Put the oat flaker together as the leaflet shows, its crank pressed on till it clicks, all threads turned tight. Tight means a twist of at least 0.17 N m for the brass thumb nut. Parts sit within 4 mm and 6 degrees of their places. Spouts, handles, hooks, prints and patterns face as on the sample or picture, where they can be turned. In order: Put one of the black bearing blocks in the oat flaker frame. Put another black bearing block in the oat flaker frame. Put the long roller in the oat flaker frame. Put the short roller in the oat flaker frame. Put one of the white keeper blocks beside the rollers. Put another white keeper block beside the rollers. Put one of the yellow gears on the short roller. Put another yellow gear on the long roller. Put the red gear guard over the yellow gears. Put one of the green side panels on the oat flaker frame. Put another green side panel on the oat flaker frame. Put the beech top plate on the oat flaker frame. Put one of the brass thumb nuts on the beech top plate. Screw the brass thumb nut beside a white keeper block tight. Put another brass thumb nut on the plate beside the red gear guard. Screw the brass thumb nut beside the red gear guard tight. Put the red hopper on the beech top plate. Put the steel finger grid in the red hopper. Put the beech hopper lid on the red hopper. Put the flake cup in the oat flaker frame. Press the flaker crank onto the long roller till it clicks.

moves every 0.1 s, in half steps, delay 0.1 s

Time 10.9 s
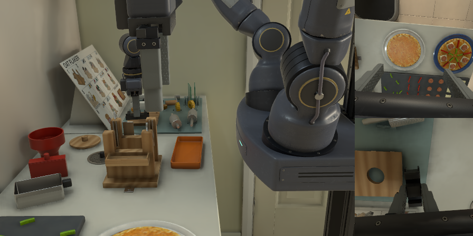C521 R461605538500600500509500400025e514492558 L493538364500600500496500400110e564468395

R502480500
R502474500
R501462494
R502446483
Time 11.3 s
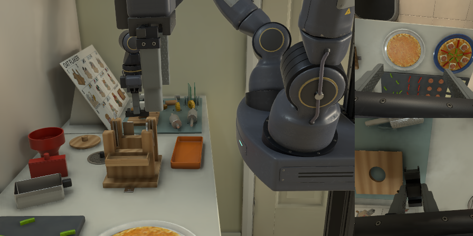C521 R461601537500600500509500400025e517489558 L493538364500600500496500400110e564468395

R505432460
R505426437500502500500
R507432418500504500500
R507440410500506500500
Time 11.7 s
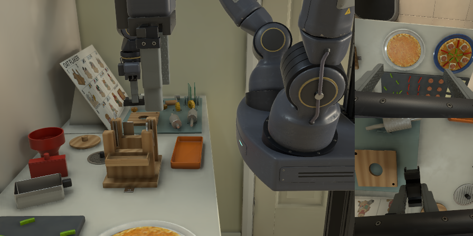C521 R462588528500600500508500400025e521483552 L493538364500600500496500400110e564468395

R510452403500506500500
R508458397
R509468393498504500500
R509474393498504500500
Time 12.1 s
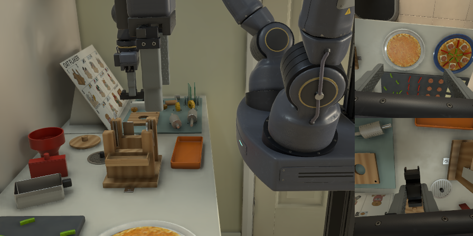C521 R463578507500600500505500400025e520481543 L493538364500600500496500400110e564468395

R510480395500506500500
R509482393e473510447
R509488391500504500500
R507492391498504500500
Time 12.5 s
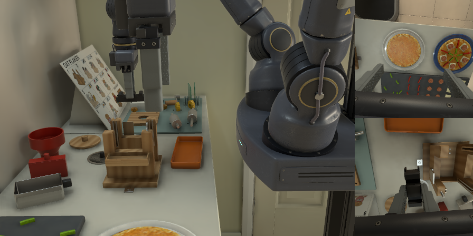C521 R465574484500600501501501400025e515482532 L493538364500600500496500400110e564468395

R509496391498506500500
R509502393
R508512397500504500500
R508522412
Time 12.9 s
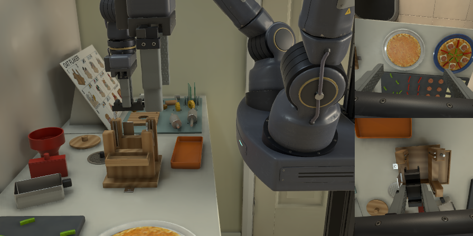C521 R466574462500600500498500400025e511486516 L493538364500600500496500400110e564468395

R505528445
R505528476
R501516498
R502506501498500500500
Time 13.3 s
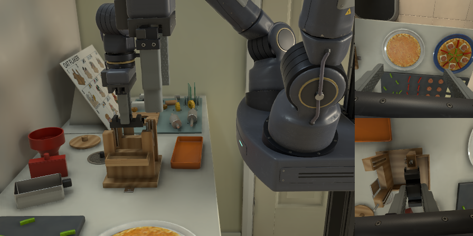C521 R467580451500600500497500400025e508490510 L493538364500600500496500400110e565468395

hold
R503498503
hold
R501502504
R499504504
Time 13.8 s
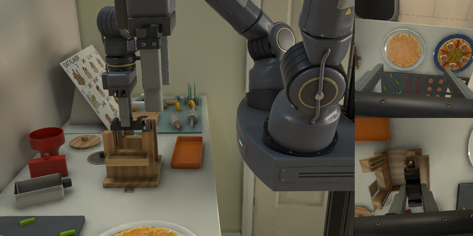C521 R467580451500600500497500400025e508490510 L493538364500600500496500400110e564468395

R499508504
R501510504
R503520503
R502530501
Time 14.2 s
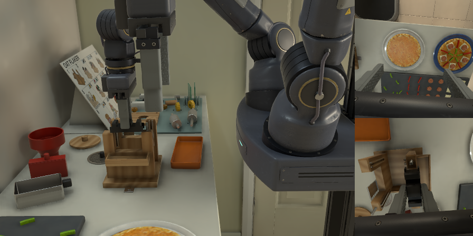C521 R466582452500600500497500400025e507491510 L493538364500600500496500400110e564468395

R502536501
R502538501500502500500
R502536501
R500532502
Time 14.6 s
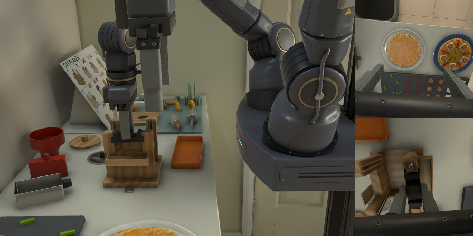C521 R466590452501600500496500400025e505494508 L493538364500600500496500400110e564468395

R501524504
R502514501
R502506501
hold
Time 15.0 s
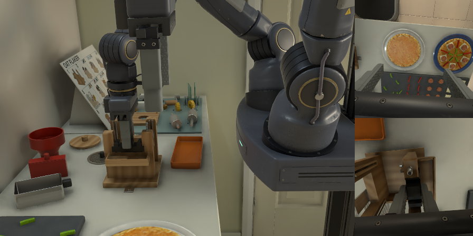C521 R466595452501600500496500400025e504495507 L493538364500600500496500400110e564468395

hold
R503498503500500500510
R503498503500500500507
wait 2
R500496502
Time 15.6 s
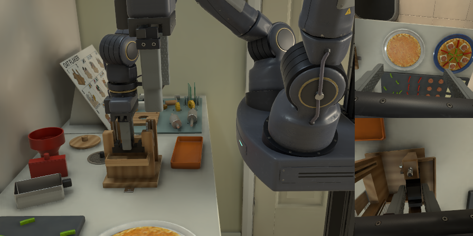C521 R466595452500600500496500400035e504495507 L493538364500600500496500400110e564468395

R500484502
R501470506
R504460532e510478535
R505460563500500500508e515470556
